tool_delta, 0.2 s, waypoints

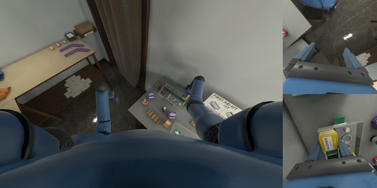R 449 845 437, -9 99 -9, -65 -12 -75, 51. L -259 742 333, -1 100 4, -100 -1 -3, 94. Base. Camera 938, 0 88 47, 100 0 0

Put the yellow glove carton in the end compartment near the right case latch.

R500498514500500500494 L500500500 B500500500
